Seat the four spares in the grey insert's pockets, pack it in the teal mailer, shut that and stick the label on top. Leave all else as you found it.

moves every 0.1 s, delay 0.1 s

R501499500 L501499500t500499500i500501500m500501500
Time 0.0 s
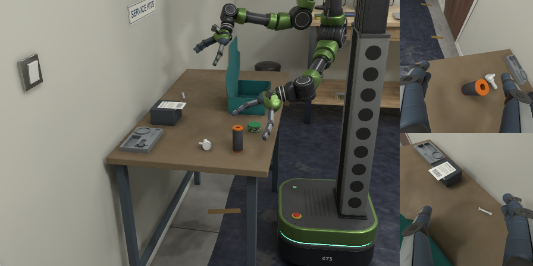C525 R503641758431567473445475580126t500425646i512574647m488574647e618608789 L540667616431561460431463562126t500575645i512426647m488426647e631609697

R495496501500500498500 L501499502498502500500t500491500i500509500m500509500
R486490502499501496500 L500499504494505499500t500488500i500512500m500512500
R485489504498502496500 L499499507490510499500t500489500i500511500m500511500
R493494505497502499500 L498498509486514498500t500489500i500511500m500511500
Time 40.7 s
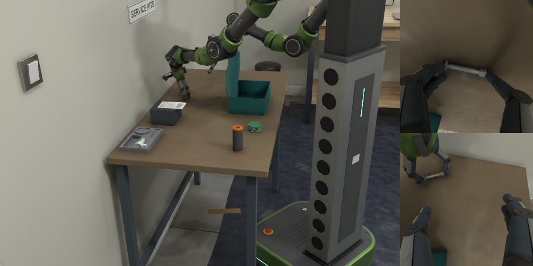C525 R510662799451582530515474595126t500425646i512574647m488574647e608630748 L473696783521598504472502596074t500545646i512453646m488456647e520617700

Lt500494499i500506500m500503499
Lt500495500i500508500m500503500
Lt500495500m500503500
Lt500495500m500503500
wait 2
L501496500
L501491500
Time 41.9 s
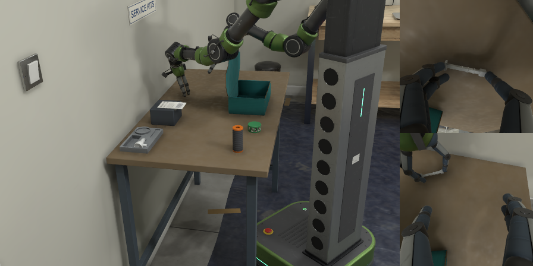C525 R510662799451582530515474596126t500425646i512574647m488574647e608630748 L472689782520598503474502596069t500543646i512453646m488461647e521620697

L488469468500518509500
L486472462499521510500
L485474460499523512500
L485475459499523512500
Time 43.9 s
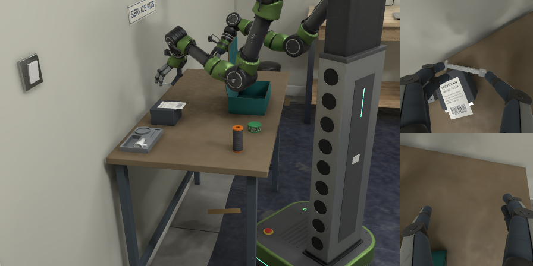C525 R510662799451582530515474595126t500425646i512574647m488574647e608630748 L456663730450586506567534566069t500543646i512453646m488461647e537639668

L500496473491520515500
L500497474490520515500
L500498474490520514500
L501498475489520513500
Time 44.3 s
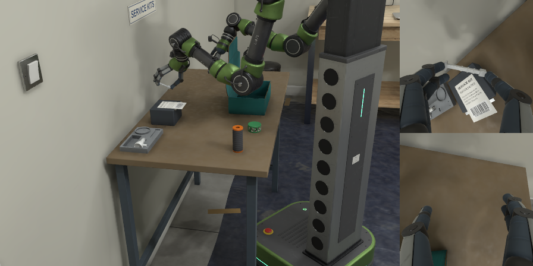C525 R510662799451582530515474595126t500425646i512574647m488574647e608630748 L455661721437577511573553544069t500543646i512453646m488461647e543642662

L501499475489520512500
L501500476488519511500
L501500483491514509500
L502500490
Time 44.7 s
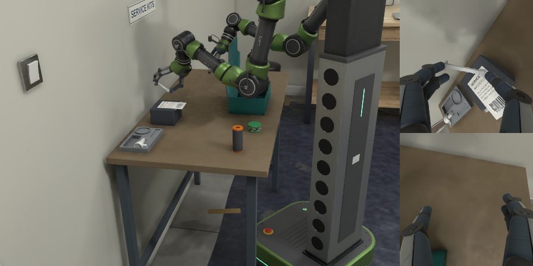C525 R510662799451582530515474595126t500425646i512574647m488574647e608630748 L455661715432571516573564525069t500543646i512453646m488461647e547643659

hold
hold
hold
hold
L501500493496506503500
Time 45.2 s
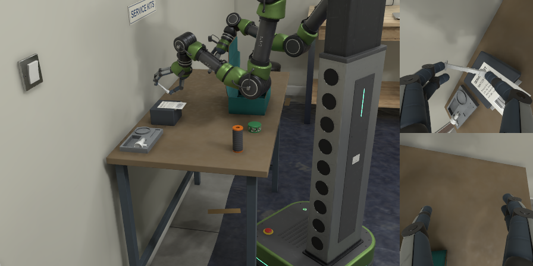C525 R510662799451582530515474595126t500425646i512574647m488574647e608630748 L455661713430569517571567519069t500543646i512453646m488461647e549643657

L501501485492512506500
L501503479488517508500
L501503477486519508500
L501503477485520508500
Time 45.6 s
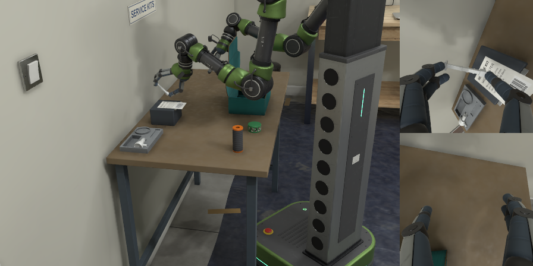C525 R510662799451582530515474595126t500425646i512574647m488574647e608630748 L455662708428566521568573502069t500543646i512453646m488461647e552644655

L501504477485520507500
L501505477484520506500
L500505477484520505500
L500506477483520504500
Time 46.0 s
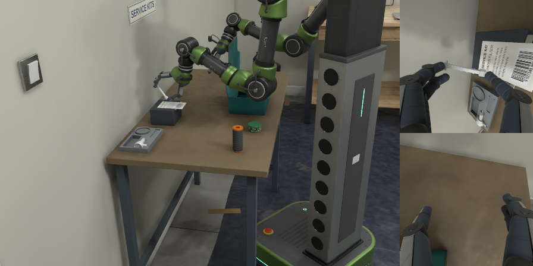C525 R510662799451582530515474595126t500425646i512574647m488574647e608630748 L455664701429565526560576475069t500543646i512453646m488461647e555644653

L500506477483520504500
L500506477483520503500
L500507477483520501500
L499507477482519500500
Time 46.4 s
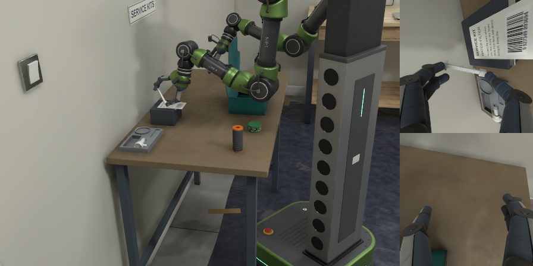C525 R510662799451582530515474595126t500425646i512574647m488574647e608630748 L454666695432567529551572452069t500543646i512453646m488461647e556644652

L498508477482519499500
L497508477482519498500
L497508476482519497500
L496508476482519496500
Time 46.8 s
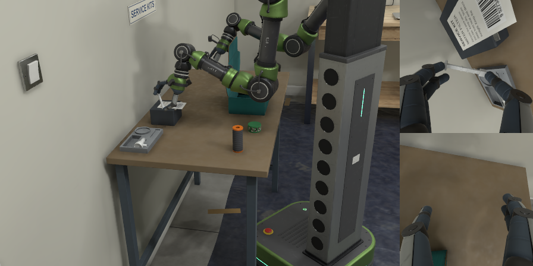C525 R510662799451582530515474595126t500425646i512574647m488574647e608630748 L454668688439574529539560430069t500543646i512453646m488461647e556644651

L496508476482519495500
L495508476482519494500
L494508476482518494500
L493509475483518493500
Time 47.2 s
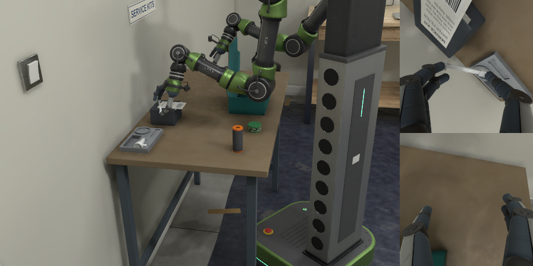C525 R510662799451582530515474595126t500425646i512574647m488574647e608630748 L452671681449582526525543413069t500543646i512453646m488461647e554644652

L493509475483518492500
L492508475483518491500
L491508475483518490500
L490508475484518489500
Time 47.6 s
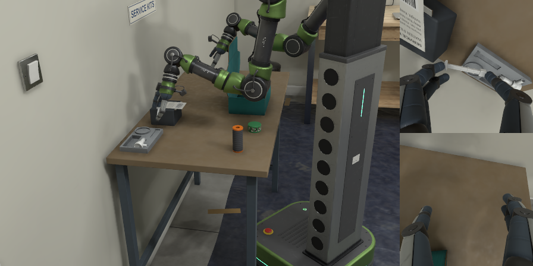C525 R510662799451582530515474595126t500425646i512574647m488574647e608630748 L450675673461590519510525404069t500543646i512453646m488461647e549644653

L489509475484517489500
L490512476486516489500
L492516479487514491500
L495521486491509494500
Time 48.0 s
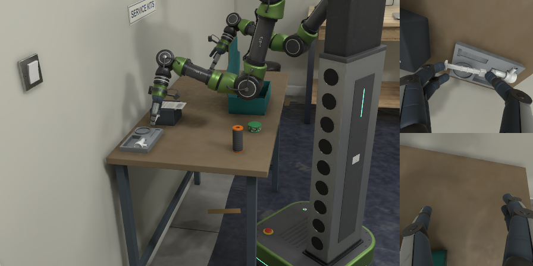C525 R510662799451582530515474595126t500425646i512574647m488574647e608630748 L446678665475596510494509401069t500543646i512453646m488461647e543642654

L498524492495505497500
L500519497
hold
hold
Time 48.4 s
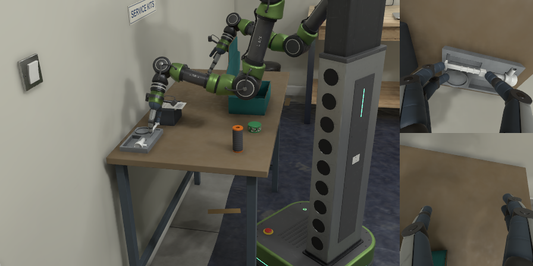C525 R510662799451582530515474595126t500425646i512574647m488574647e608630748 L445685662480598506488503401069t500543646i512453646m488461647e542642654

L501500500500500500500
hold
hold
L501505502
L501510504
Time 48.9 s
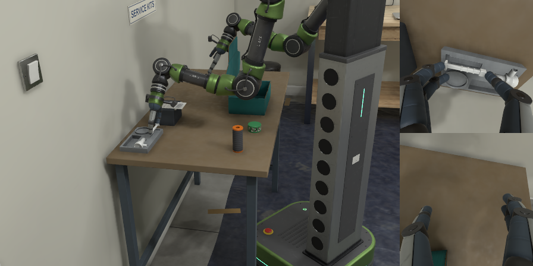C525 R510662799451582530515474595126t500425646i512574647m488574647e608630748 L445686662480598505488503401069t500543646i512453646m488461647e541642654

L501513505500500501500
L501513503t500496500i500507500
L501509501t500499500i500502500
L501505500t500501500i500499500m500499500
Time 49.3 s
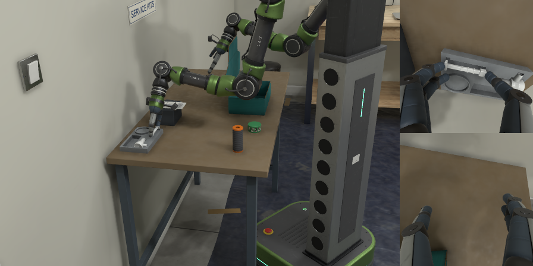C525 R510662799451582530515474595126t500425646i512574647m488574647e608630748 L445690664479598505488503401070t500544646i512453646m488461647e542642654

Lt500502500i500498500m500497500
Lt500503500i500497500m500496500
Lt500504500i500496500m500495500
Li500497500
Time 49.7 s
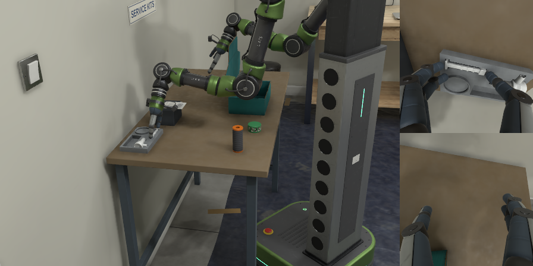C525 R510662799451582530515474595126t500425646i512574647m488574647e608630748 L445691664479598505488503401076t500546646i512450647m488457647e542642654

Li500501500
Li500503500
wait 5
R511491504499501503500t500508500i500492500m500492500 L501489500
R521481509499501505500t500512500i500488500m500488500 L501479500
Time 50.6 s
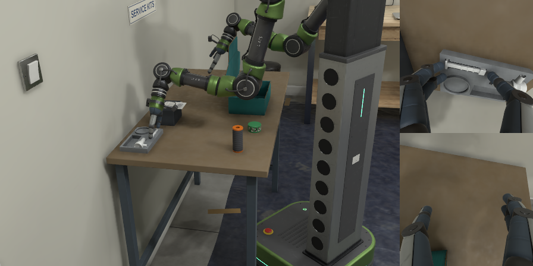C525 R510662799451582530515474595126t500425646i512573647m488573647e608630748 L445691664479598505488503401078t500548646i512452647m488456647e542642654

R533469516498502508500t500511500i500489500m500489500 L501469500m500496500
R542460521497503511500t500510499i500490499m500490499 L502466500
R549455523496504513500t500511500i500489500m500489500 L502468500m500497500
R553454522496504514500t500511500i500489500m500489500 L501474500
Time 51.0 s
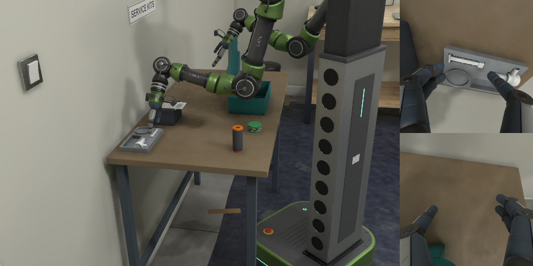C525 R519653803444578529519478596102t500439646i512559647m488559647e616633749 L445682664479598506488503401079t500548646i512452647m488453647e541642655

R557455515496505514500t500512500i500488500m500488500 L501483500
R560459507496506513500t500511500i500489500m500489500 L501490499
R563466494495507513500t500511500i500489500m500489500
R564475482495508512500t500502500i500498500m500498500
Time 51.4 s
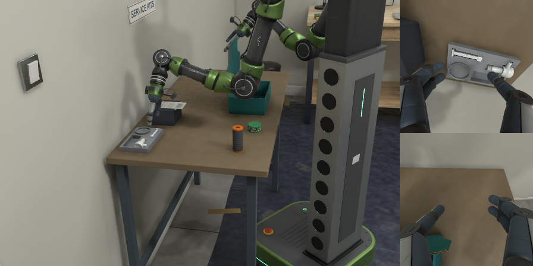C525 R534640808436571529526485595078t500452646i512547647m488547647e624636748 L445677664479598505488503401080t500548646i512452647m488452647e540642655

R561486467496508510500t500510499i500493499m500493499
R555497455497507508500t500501500i500499500m500499500
R547508446498506506500t500510499i500492499m500492499
R540516441498505505500t500501500i500498500m500498500
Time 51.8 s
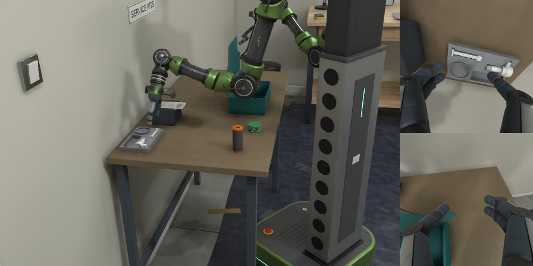C525 R553634800431565532535493593063t500460645i512540646m488540646e637642737 L445677664479598505488503401080t500548646i512452647m488452647e540642655

R534522438499504504500t500507499i500495500m500495500
R530525436500503504500t500498500i500501500m500501500
R526528436501501503500
R524529435502500503500
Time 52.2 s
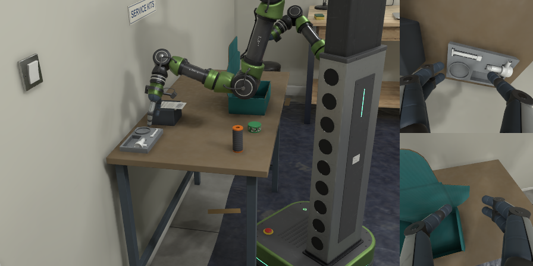C525 R564640782429562534540496591055t500465645i512536646m488536646e651644713 L445677664479598505488503401080t500548646i512452647m488452647e540642655

R522530435503498503500
R522531435503496504500
R521532435504495504500
R520532436505493505500
